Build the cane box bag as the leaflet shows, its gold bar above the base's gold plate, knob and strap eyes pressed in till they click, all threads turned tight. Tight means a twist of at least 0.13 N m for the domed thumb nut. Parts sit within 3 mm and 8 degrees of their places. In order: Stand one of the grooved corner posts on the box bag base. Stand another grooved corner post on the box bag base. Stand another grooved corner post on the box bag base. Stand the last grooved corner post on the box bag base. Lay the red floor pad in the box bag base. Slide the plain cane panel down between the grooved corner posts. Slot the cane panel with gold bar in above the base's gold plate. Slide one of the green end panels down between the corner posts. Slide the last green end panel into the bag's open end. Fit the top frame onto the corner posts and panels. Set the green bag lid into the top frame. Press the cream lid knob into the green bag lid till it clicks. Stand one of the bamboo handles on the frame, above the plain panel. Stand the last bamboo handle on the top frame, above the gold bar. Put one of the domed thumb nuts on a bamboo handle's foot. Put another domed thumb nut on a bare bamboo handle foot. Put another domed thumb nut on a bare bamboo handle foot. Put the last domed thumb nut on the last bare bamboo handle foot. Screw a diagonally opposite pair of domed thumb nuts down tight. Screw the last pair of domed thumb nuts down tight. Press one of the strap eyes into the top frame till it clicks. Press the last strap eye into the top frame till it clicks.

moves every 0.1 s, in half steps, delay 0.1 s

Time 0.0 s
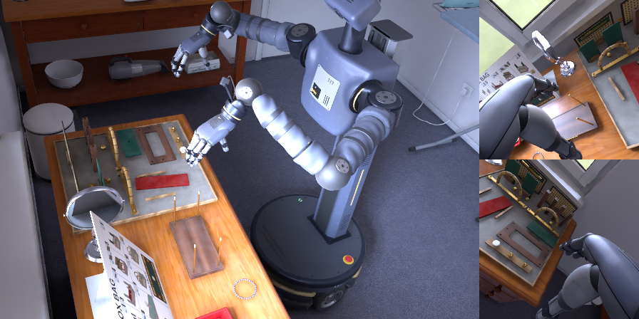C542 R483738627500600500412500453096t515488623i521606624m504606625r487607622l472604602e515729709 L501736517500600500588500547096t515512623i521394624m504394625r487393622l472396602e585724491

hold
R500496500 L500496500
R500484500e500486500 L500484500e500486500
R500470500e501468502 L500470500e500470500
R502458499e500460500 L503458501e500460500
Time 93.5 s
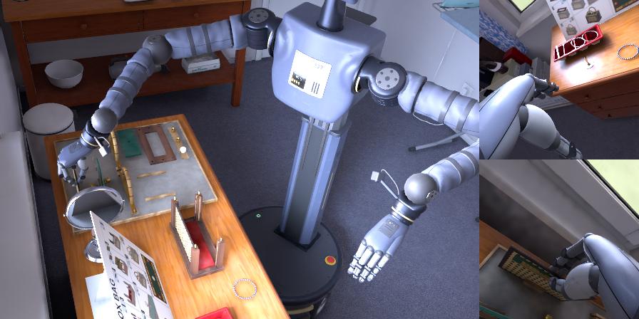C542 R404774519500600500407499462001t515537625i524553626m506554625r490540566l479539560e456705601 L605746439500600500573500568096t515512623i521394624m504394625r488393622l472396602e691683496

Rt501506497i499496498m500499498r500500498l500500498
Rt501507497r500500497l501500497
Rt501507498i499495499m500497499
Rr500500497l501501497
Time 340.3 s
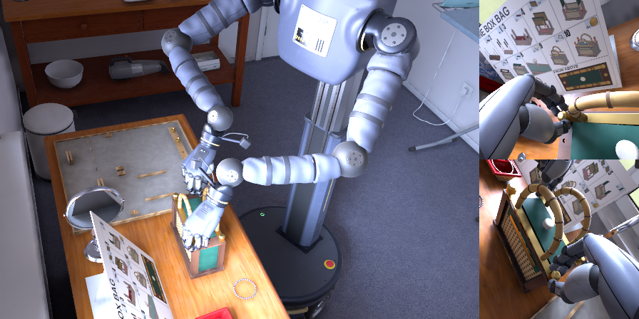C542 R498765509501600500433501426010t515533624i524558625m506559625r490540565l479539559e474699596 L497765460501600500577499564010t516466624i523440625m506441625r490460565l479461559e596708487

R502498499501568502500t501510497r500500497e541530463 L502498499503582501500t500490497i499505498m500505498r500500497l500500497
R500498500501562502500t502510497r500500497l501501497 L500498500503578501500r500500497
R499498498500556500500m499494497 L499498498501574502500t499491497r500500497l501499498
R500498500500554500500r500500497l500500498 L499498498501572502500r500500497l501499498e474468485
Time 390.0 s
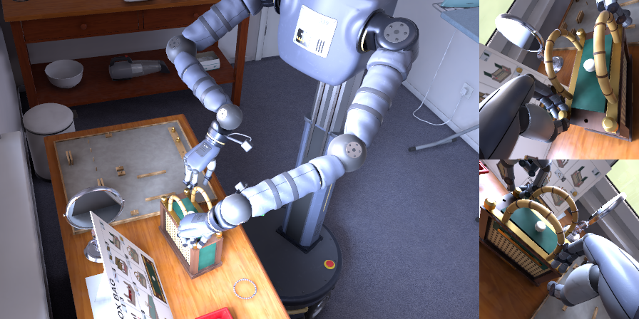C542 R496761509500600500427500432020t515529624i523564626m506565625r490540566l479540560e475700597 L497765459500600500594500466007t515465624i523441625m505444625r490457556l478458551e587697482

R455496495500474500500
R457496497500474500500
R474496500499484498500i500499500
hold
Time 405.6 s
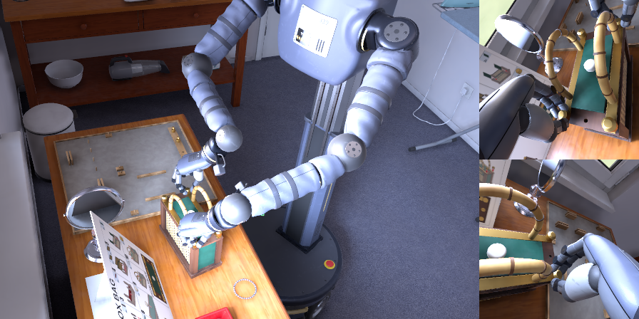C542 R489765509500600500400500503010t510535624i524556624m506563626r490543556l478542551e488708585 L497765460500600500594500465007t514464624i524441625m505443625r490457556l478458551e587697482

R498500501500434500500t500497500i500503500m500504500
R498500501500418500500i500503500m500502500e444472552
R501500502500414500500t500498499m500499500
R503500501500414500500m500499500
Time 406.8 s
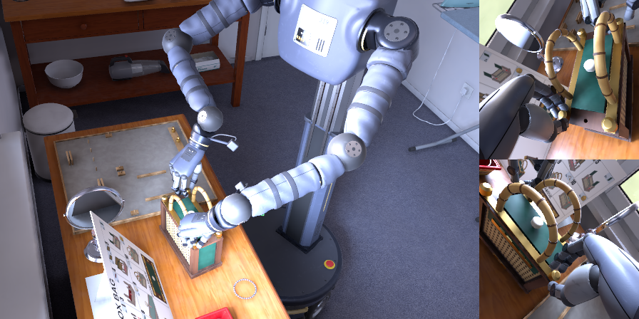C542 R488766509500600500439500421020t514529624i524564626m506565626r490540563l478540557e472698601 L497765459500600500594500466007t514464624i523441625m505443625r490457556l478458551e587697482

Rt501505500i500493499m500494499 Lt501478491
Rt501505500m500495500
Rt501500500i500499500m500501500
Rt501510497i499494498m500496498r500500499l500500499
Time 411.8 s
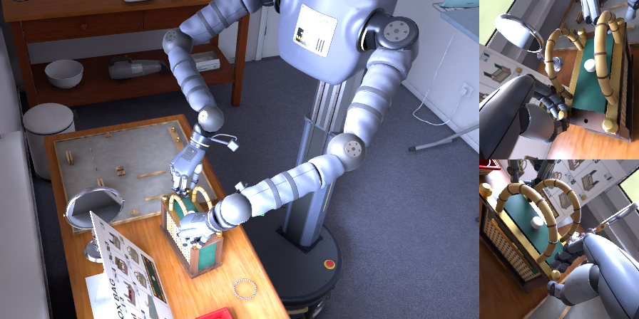C542 R489765509500600500438500422021t515529624i523564626m506565625r490541566l479539559e472699601 L497765459500600500594500466007t514465624i524441625m506443625r490457556l478458551e587697482

Lt502478491
hold
Rt500504500i501495500m500496500
Ri500494500m500495500
Rt500504500i500494500m500495500
Rt500504500i500494500m500495500
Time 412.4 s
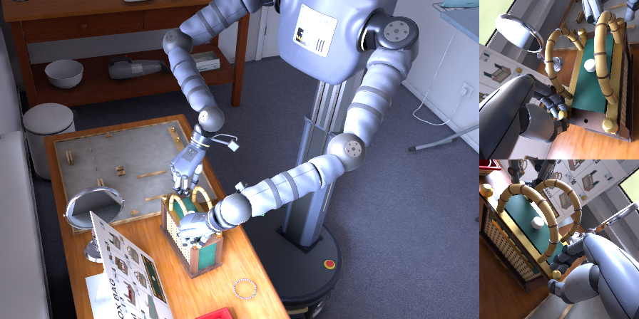C542 R489765509500600500438500422013t515533624i524559626m506561626r490541566l479539560e472699601 L497765459500600500594500466007t514465624i524441625m506443625r490457556l478458551e587697482

Rt501500500i500498499m500499500
Rt501509497i499495497m500495497r500500499l500501499
Rt502519493i498491496m499491495r500500497l501500497
Rt502518494l501501497
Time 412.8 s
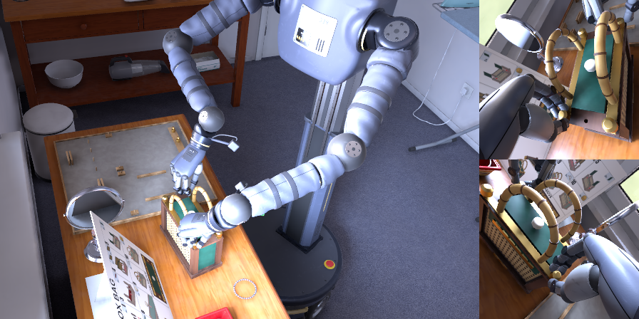C542 R489766509500600500438500422009t515534624i524557625m506560625r490541565l479539559e472699601 L497765459500600500594500466007t514465624i524441625m506443625r490457556l478458551e587697482

Rt502516494r500500497
Rr500500497l501500497
Rl500500498
Rt502515495r500500497l500500498
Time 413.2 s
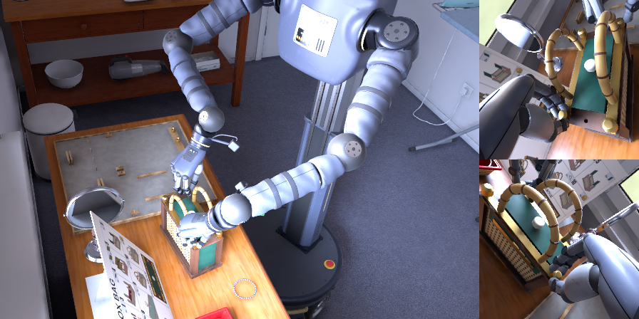C542 R489766509500600500438500422008t515535624i524556625m505560625r490541561l479540555e473699601 L497765459500600500594500466007t514465624i524441625m506443625r490457556l478458551e587697482

Rl500500498
Rr500501497l500501498
hold
R499498503
Rr499501498l500501498
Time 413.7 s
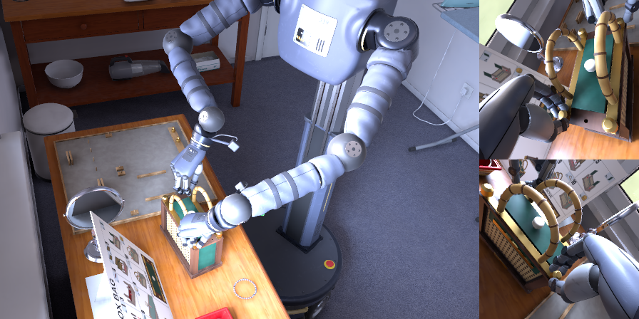C542 R489766509500600500438500422008t515535624i524556625m505560625r490542557l478541551e472699601 L497765459500600500594500466007t514465624i524441625m506443625r490457556l478458551e587697482

Rt502517494
R498498501t502519493i498490497m500490496l500501499
Rt502521492i497489496m500489495r500501499
Rt502522491r500501500
R499498503500506500500i497489495
R499498503500528500500t503522491
R501498502500552500500e525522472
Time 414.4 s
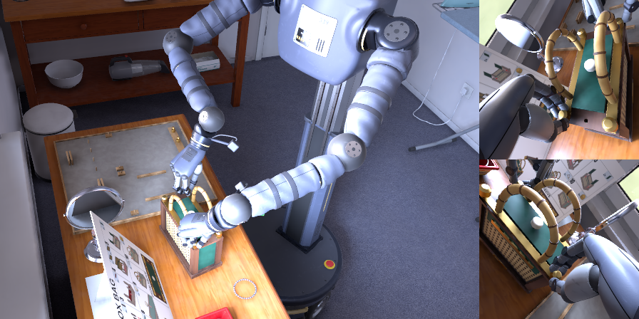C542 R489766509500600500431500427008t514536623i523556625m506560625r490543556l478542551e474700600 L497765459500600500594500466007t515465624i524441625m506443625r490457556l478458551e587697482

R501498502501562502500
R501498502501564502500t504522491i498489495m500485493
R501498502500564500500
R502498504500564500500e540518457
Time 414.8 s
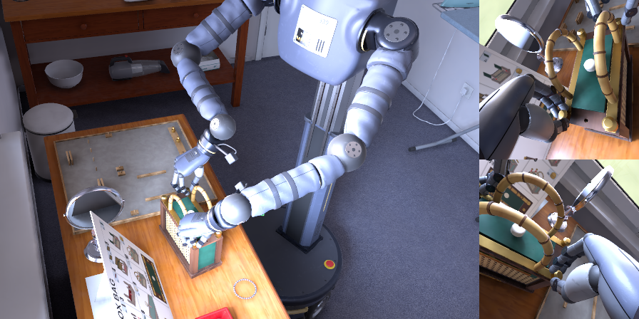C542 R489766508500600499406500466006t512536623i523553624m508562625r490543556l478542551e482706592 L497765460500600500594500465007t515464624i524441625m506443625r490457556l478458551e587697482

R500498504503564501500t507522492i498493498m497483493
R500498504503558501500 Lt502479492i497518492m500508496
R500498504502534499500t511523491i499496499m497482492
R500498504500512500500
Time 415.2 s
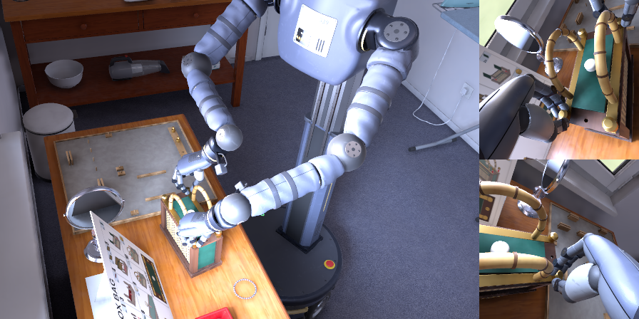C542 R489766508500600500400500503004t510537623i523551624m505562626r490543556l478542551e489708584 L497765460500600500594500465007t515464624i525441625m507443625r490457556l478458551e587697482

hold
hold
R501500502500500500500
Rt512521491m501482491
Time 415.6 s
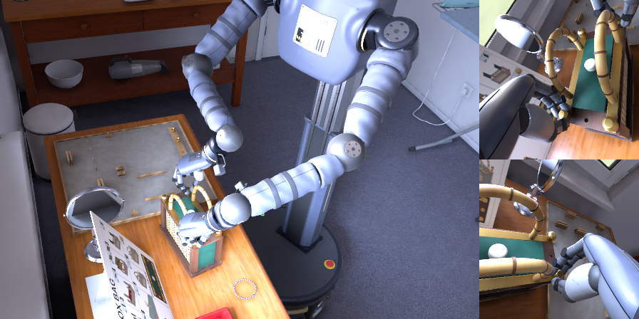C542 R489766508500600499400500504004t510538623i523551624m504562626r490543556l478542551e489709584 L497765460500600500594500465007t515464624i526441625m507443625r490457556l478458551e587697482

hold
hold
R500500500500500500500
Rt501518492m501481490
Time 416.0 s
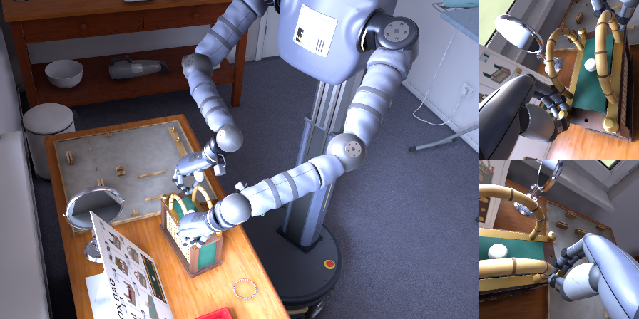C542 R489766508500600499400500504001t519540622i523550624m504561626r490543556l478542551e490709584 L497765460500600500594500466007t515464624i526442625m507443625r490457556l478458551e587697482

hold
Rt500517493
Rt500516494m501484492
R502498504t500507497i500499499m501493497
R500496504502502499500t500499500i500501500m501500500
R498496505t500498500i500502500m500502500 Lt503478492
R498498505500498500500t500498500i500503500m499502500
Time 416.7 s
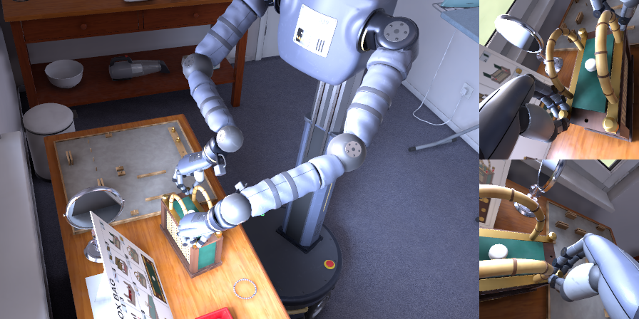C542 R489765508500600500400500504004t518538623i523551624m504563626r490543556l478542551e490709584 L497765460500600500594500466007t515464624i526442625m507443625r490457556l478458551e587697482

R498498505500474500500t500497499i500504500m499503499
R498498505500442500500t499495500i500511501m501504499r500498502l500499501
R496498506500424500500t498494501i500513501m503503499r500499504l500500503e444476552
R500498504500416500500t498495502i500512501m503500500r500499503l500499504
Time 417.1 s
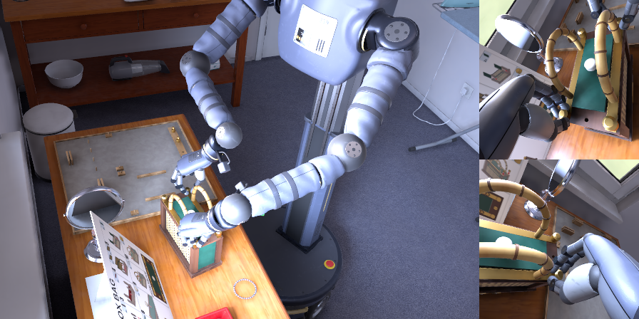C542 R489765509500600500403500476015t518534623i524559624m504567625r490542557l478541552e482706591 L497765460500600500594500466007t516464624i526441625m507443625r490457556l478458551e587697482

R503498501500414500500t498496501i500505501m502497500r500499506l501497504
R503500501500416500500i500500501l501498505e450460550
R502500499500440500500t499499500i500497500r500499504
R500498500499474498500i500498500r500500502
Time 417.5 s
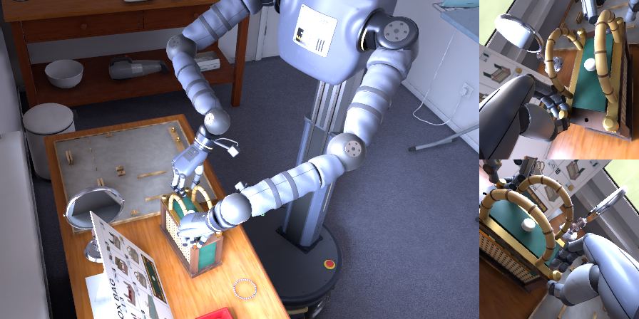C542 R489765509499600500433500426022t516529624i524566625m506565625r490540564l479539558e473699600 L497765459500600500594500466007t516464624i526441625m507443625r490457556l478458551e587697482

Rr500500502l500500501
hold
hold
hold
